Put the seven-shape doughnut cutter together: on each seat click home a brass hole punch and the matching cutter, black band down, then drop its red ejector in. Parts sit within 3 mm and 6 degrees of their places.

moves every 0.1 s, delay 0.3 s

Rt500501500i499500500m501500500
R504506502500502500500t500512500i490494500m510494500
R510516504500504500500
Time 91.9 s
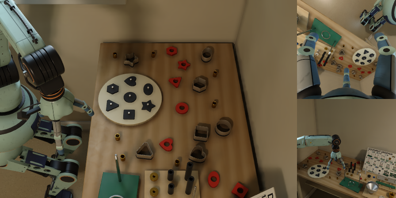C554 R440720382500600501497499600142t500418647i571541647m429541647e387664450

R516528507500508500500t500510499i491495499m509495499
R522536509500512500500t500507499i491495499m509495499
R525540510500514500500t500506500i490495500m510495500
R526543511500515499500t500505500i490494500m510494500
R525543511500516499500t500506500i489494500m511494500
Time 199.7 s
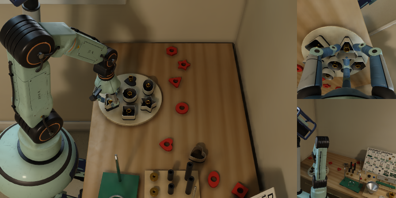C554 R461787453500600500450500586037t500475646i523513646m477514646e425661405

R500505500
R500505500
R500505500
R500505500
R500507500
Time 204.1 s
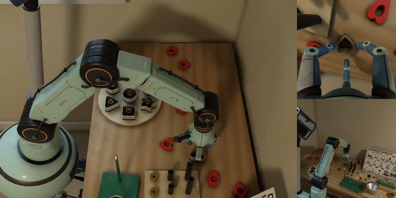C554 R543787401500600500516500599059t500463647i532519647m468519646e468681405

R499514498
R499512499t500506500i495497500m505497500
R499509499t500512500i490494500m510494500
R500506500t500512500i489494500m510494500
R500503500t500502500i495497500m508495500
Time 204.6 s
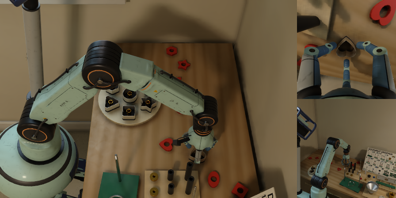C554 R543793400500600500516500599056t500464647i531518647m468518646e470683405

Rt500504498i494497498m504497498
Rt500513494i484491492m515491493
R500502500t500521491i475486486m524486487
Rt500523490i473485485m526485486
hold
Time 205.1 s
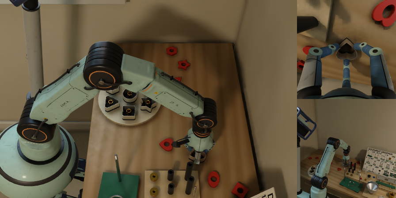C554 R543794400500600500516500599041t500472646i525514647m475514646e470683405

R500499501i474485486
R499491508500501500500t500521491
R496483516
R491481530500502500500
R486483542500504500500
R482485547501505500500
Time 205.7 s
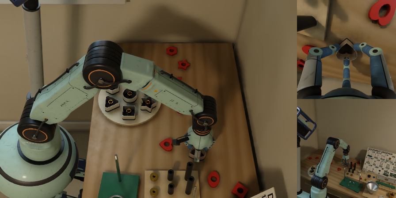C554 R542791404500600500517500598040t500473646i524514646m475514646e468681406

R479487548501505500500
R477489547501505501500
R475490547500505501500
R474492545500506500500
R472492545501506500500
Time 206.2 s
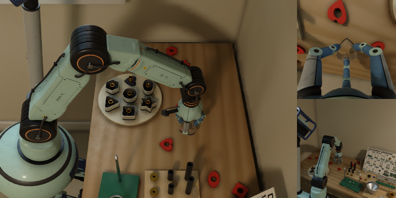C554 R531783428501600500526500597040t500473646i524514646m475514646e459675414

R470493543501506501500
R468493542501506501500
R467495541501506500500
R465496540501506500500
R463497539501505501500
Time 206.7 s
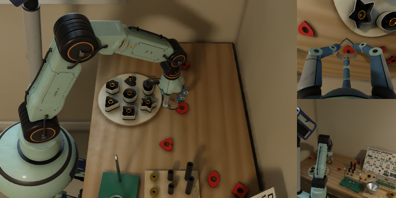C554 R515779453501600499537501593040t500473646i524514646m475514646e449670419

R463498538501505501500
R462500535501505501500
R460503533501504501500
R461508530501503501500
R465513525501502501500
